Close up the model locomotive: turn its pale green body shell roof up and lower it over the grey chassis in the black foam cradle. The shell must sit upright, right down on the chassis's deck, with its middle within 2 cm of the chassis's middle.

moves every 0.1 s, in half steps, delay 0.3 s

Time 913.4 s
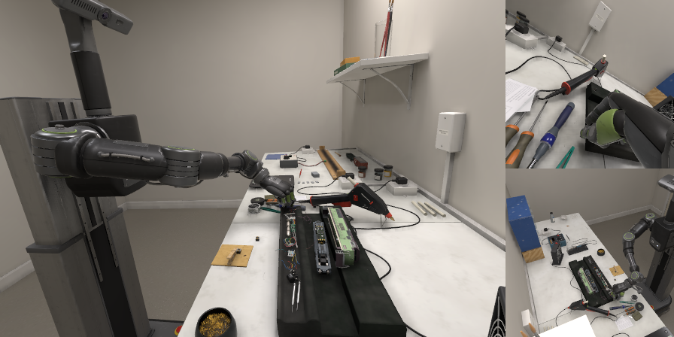C515 R525587448519598510587488453002t516538613i519563612m506550571r488547563l474544558e454530388

R503466480485486484500
R503470475478482480500
R505472470476480478500
R506470469476480478500
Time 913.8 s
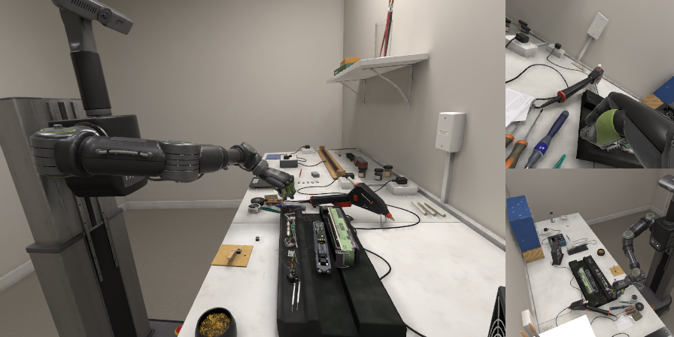C515 R526578447522597507588484456002t516538613i519563612m506550571r488547563l474544558e455526386

R506472469476480478500
R505474473478480480500
R502484484
R500492494494496494500
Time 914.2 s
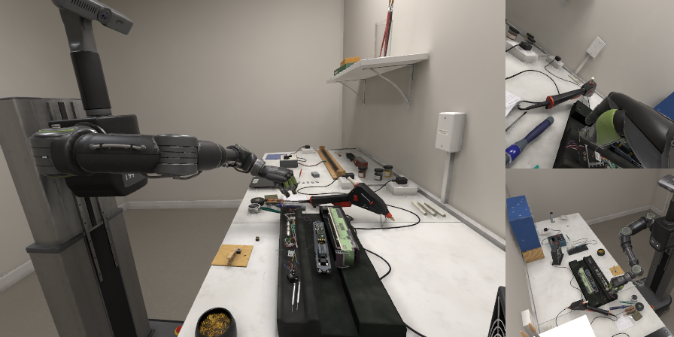C515 R527573441536593496589465472002t516538613i519563612m506550571r488547563l474544558e456522379

hold
R499500501500500500500
hold
hold
